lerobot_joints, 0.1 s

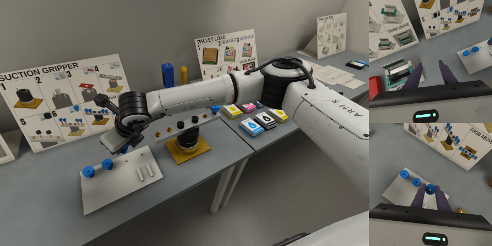R joints 88 16 -98 95 -117 61 52, 537 57 93, 42 30 -86, 58 -82 0, 32. L joints 29 100 -23 123 -94 60 27, 456 407 212, 54 -5 -84, -10 -100 0, 55. Torso joints 350. Base. Camera 148 -28 523, 68 -24 -69, -34 -94 0
{"right_j1.pos": 87.6, "right_j2.pos": 15.8, "right_j3.pos": -97.9, "right_j4.pos": 94.8, "right_j5.pos": -117.3, "right_j6.pos": 60.8, "right_j7.pos": 52.1, "right_grip.pos": 25, "left_j1.pos": 29.4, "left_j2.pos": 99.8, "left_j3.pos": -23.5, "left_j4.pos": 123.3, "left_j5.pos": -93.8, "left_j6.pos": 60.4, "left_j7.pos": 27.1, "left_grip.pos": 43, "t1.pos": 349.7, "forward.pos": 0.0, "left.pos": 0.0, "turn_left.pos": 0.0}

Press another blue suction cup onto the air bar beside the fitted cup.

{"right_j1.pos": 92.8, "right_j2.pos": 21.6, "right_j3.pos": -95.6, "right_j4.pos": 97.9, "right_j5.pos": -108.0, "right_j6.pos": 61.0, "right_j7.pos": 42.4, "right_grip.pos": 0, "left_j1.pos": 27.2, "left_j2.pos": 100.7, "left_j3.pos": -21.1, "left_j4.pos": 123.2, "left_j5.pos": -92.9, "left_j6.pos": 60.1, "left_j7.pos": 27.0, "left_grip.pos": 43, "t1.pos": 345.6, "forward.pos": 0.1, "left.pos": 0.1, "turn_left.pos": 0.0}
